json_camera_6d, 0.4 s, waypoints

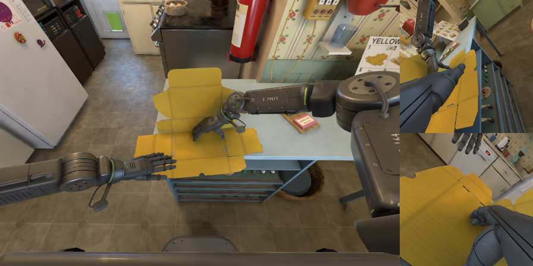R 36 23 650, -1 60 80, -100 7 -6, 81, tips 13 -20 98, 18 99 98, 6 91 101, -11 100 96, -23 97 79. L -155 146 511, 14 53 84, -89 45 -13, 25, tips 47 -87 63, 22 -121 81, 4 -129 86, -15 -121 82, -33 -103 72. Base. Head 0 52. Camera 1343, 0 -60 -80
{"right": {"position": [0.036, 0.023, 0.650], "rotation": [0.090, 0.796, -0.599, -0.996, 0.066, -0.063], "gripper": 0.081, "thumb": [0.013, -0.020, 0.098], "index": [0.018, 0.099, 0.098], "middle": [0.006, 0.091, 0.101], "ring": [-0.011, 0.100, 0.096], "little": [-0.023, 0.097, 0.079]}, "left": {"position": [-0.155, 0.146, 0.511], "rotation": [0.442, 0.725, -0.528, -0.886, 0.445, -0.131], "gripper": 0.025, "thumb": [0.047, -0.087, 0.063], "index": [0.022, -0.121, 0.081], "middle": [0.004, -0.129, 0.086], "ring": [-0.015, -0.121, 0.082], "little": [-0.033, -0.103, 0.072]}, "base": [0.000, 0.000, 0.000], "head": [0.002, 0.909]}

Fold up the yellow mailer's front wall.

{"right": {"position": [0.038, 0.029, 0.660], "rotation": [0.090, 0.794, -0.601, -0.996, 0.071, -0.055], "gripper": 0.081, "thumb": [0.010, -0.021, 0.098], "index": [0.017, 0.099, 0.098], "middle": [0.002, 0.104, 0.098], "ring": [-0.011, 0.100, 0.096], "little": [-0.024, 0.098, 0.078]}, "left": {"position": [-0.072, 0.234, 0.507], "rotation": [0.456, 0.714, -0.531, -0.834, 0.551, 0.025], "gripper": 0.025, "thumb": [0.047, -0.087, 0.063], "index": [0.022, -0.120, 0.082], "middle": [0.004, -0.129, 0.086], "ring": [-0.014, -0.121, 0.082], "little": [-0.033, -0.103, 0.072]}, "base": [0.000, 0.000, 0.000], "head": [0.001, 0.908]}
